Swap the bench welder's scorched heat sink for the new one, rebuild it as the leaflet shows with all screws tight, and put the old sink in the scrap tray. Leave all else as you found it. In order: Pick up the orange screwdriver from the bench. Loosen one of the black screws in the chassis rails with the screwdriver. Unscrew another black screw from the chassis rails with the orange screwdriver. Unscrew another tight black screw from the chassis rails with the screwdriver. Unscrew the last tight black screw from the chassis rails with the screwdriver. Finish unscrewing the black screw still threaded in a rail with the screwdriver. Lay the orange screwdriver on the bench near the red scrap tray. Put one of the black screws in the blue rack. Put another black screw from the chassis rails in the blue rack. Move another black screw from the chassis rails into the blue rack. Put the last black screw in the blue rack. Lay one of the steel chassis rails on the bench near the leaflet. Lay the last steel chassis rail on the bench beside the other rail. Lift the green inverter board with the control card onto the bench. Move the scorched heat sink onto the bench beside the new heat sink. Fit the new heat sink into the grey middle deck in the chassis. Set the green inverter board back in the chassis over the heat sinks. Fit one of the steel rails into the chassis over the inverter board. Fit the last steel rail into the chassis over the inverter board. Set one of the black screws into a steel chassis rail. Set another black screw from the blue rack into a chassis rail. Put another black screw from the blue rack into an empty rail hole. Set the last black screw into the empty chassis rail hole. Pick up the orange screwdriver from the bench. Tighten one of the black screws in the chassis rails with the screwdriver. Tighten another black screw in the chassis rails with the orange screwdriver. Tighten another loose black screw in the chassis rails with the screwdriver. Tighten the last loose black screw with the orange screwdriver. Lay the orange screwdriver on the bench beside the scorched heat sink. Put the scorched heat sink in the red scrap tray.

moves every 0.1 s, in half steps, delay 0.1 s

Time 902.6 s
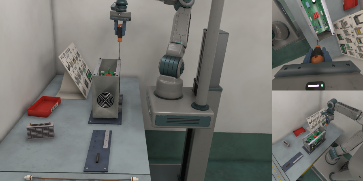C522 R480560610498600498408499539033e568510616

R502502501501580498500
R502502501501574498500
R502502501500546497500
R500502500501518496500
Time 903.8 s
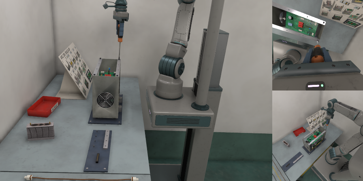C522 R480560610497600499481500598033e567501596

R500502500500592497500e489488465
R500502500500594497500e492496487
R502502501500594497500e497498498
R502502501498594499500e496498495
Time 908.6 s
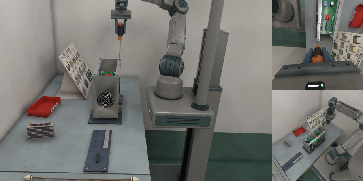C522 R481558611501600498407500464033e563521632

R498500499500402500500e499502504
R500500500499408502500e498504506
R500500500499442502500e502502501
R500498500500480500500
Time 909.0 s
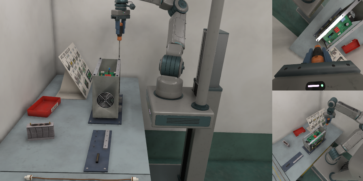C522 R480558611502600498450500413033e563522632

hold
R500500500500500500500
hold
hold
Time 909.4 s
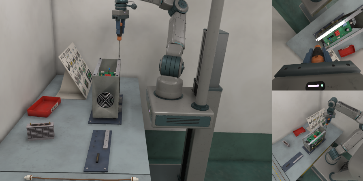C522 R480558610502600499453500412033e563521632

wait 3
R500504497
R500508497
R498508499
R500506500
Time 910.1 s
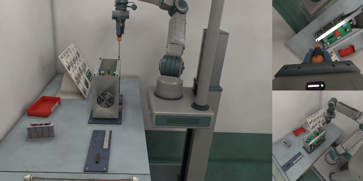C522 R480560610502600499453500412033e563522632

R500506500
R500504500500502500500
R497504500500514500500
R497502500500528500500
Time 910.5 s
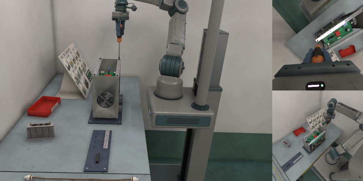C522 R480560610502600499452500412033e563521632

R497502500502536501500
R497502500502542501500
R499502502502564501500e518464451
R499502502502588501500
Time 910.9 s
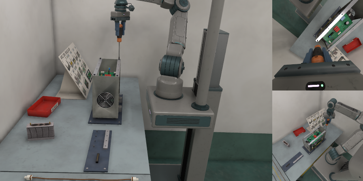C522 R480560610502600498428500431033e565516625

R499504502502600501500
R498504503503600500500e510452418
R498504503501600498500
R496504502503602500500e497460416
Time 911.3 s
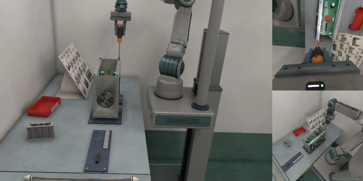C522 R480560610500600497400500497033e568506609

R499504502503602500500
R499502502503600500500e490470426
R499502504501600498500
R499502504501600498500e488486459
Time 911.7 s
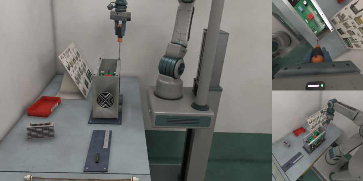C522 R480560610498600497426500567033e566500593

R500502503502600497500e495496486
R500502503501600498500e498498496
R500504503501600498500e500500500
R502504501501600498500e498498496
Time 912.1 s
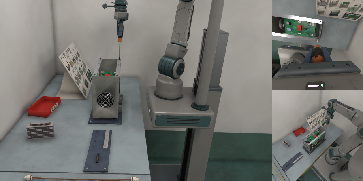C522 R480560611497600499492501600033e566499592

R502504501501600498500e500500497
R502504501501600498500e498500499
R502504501501600498500e497500500
R502504501501600498500e499500502
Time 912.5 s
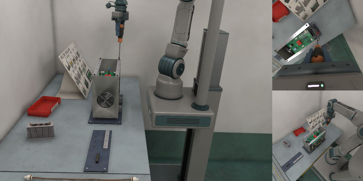C522 R480561610498600501563501578033e566499591

R502502501501600498500e499500502
R502502501501600498500e500502503
R502502501501600498500e500500497
R502502501501600498500e498500499
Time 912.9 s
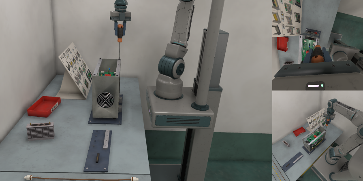C522 R480561611500600502599500513033e566499591

R502502501500600500500e501498498
R502502501500594500500e503500502
R500502500503558500500
R500502500503520500500e502502504
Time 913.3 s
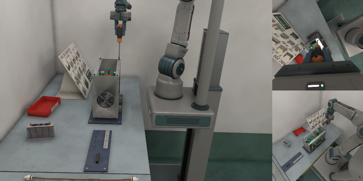C522 R480561611501600501584500446033e566499591

R500502500
hold
hold
R499498502
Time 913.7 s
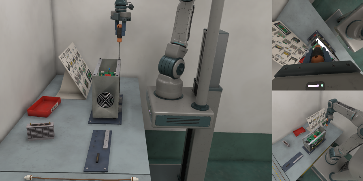C522 R480561611501600501582500443033e566499592

R499494502
R499492502
R500492500
R502490497
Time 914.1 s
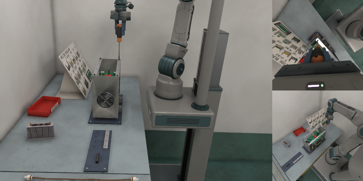C522 R480560611501600502582500443033e566499592

R504488495500494500500
R502492497500460500500
R501498498500422500500
R500502500498404499500
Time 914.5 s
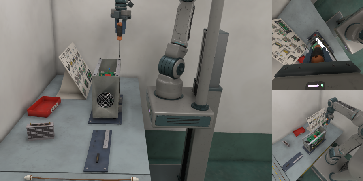C522 R480558610501600503592500462033e568501598

R500500500498402499500
R500500500500402500500e502532568
R500500500500402500500
R501500498500402500500
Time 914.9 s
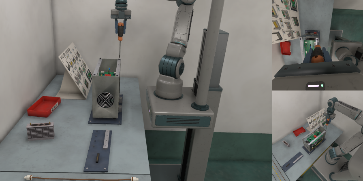C522 R481558610499600502594500534033e568509613

R500500500500402500500
R500500500500402500500
R498500499500402500500
R500500500500402500500e481534546
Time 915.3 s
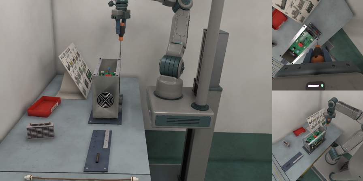C522 R481558610498600501546500589033e565519629

R500500500500404500500e493514517
R501500498500404500500e495504506
R500500497501402498500e496502502
R500500500501402498500e500498497
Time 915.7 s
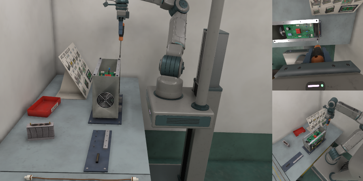C522 R481558610498600499474500597033e563521632

R500498500500402500500e504496495
R500498500500402500500e504496495
R500500503500402500500e502498497
R502500501500402500500e499506504
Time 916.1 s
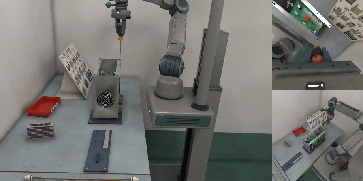C522 R481558610499600498416500554033e564521631

R501500498500400500500e498506506
R500500500500400500500e499500502
R500498500500402500500e502496497
R500498500500402500500e502496497
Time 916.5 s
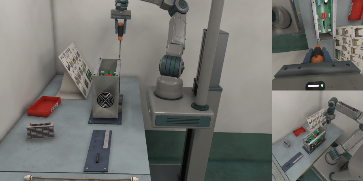C522 R481558611501600498404500473033e563521632

R500498500500402500500e501496496
R500500500500402500500e499502502
R500500500500408500500e499502502
R500500500500442500500e501498498
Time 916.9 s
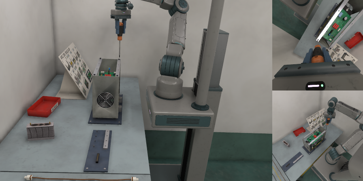C522 R481558611502600499439500421033e563521632

hold
hold
hold
hold
hold
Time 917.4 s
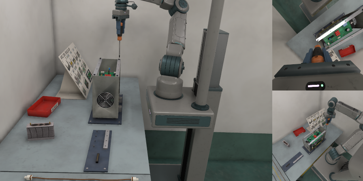C522 R480558611502600499453500412033e563521631

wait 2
R500498500500498500500
hold
R498504499
R498508496
R498508496
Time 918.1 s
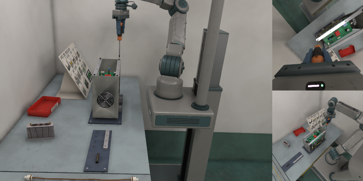C522 R480559610502600499454500411033e563521631

R498506499
R500506500
R503506500500502500500
R500504500500514500500
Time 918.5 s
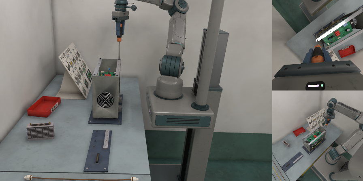C522 R480560610502600499454500411033e563521632

R499502502500528500500
R496500502500536500500
R497500500500540500500e511476468
R499500502500562500500
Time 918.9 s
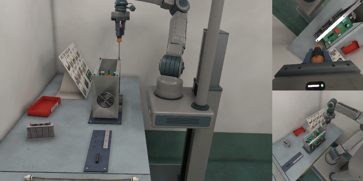C522 R480561610502600498436500423033e565517627

R500502500502586501500
R500502500503596500500e517450423
R497502500503598500500
R499502502501600498500e501456417
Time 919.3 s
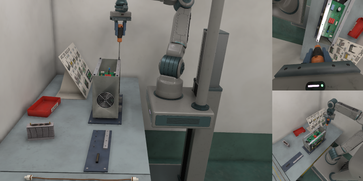C522 R480561610500600497403499477033e568508612

R499502502501600498500
R499502502503600500500
R499504502504600498500e490472426
R498502503502600497500
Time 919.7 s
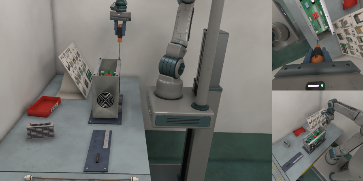C522 R480561610498600497413500550033e567501596

R498502503502600497500e489486465
R500504503501600498500e497496488
R502504504503600500500e500500497
R500504503503600500500e500500497
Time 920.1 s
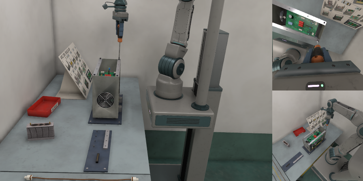C522 R480561610497600499481501598033e566499592

R499504502501600498500e498498499
R502502501501600498500e498498496
R502502501501598498500e501500498
R502502501501600498500e502502501
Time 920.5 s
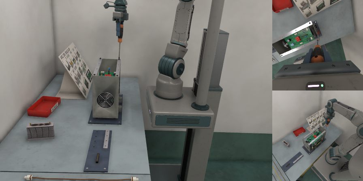C522 R480561610498600501546501589033e565499591

R502502501501600498500e500500503
R502502501501600498500e502500504
R503502502501600498500e502500501
R503502502500600500500e503502502
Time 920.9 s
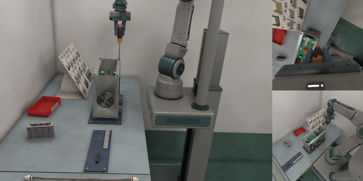C522 R480561610499600502594500533033e565499591

R503502500500600500500e503500500
R503502500501600498500e503500500
R501502498501594498500e500500503
R500502500501560498500
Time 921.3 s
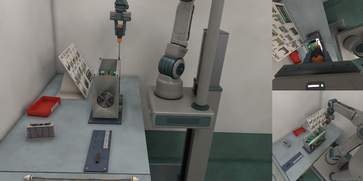C522 R480561611501600502591500459033e566499591

R500502500500522500500
hold
hold
R500498500
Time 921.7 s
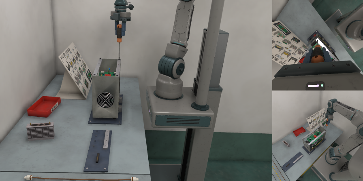C522 R480561611501600501582499443033e565499591

R500496500
R500494500
R500492500502500501500
R502490497
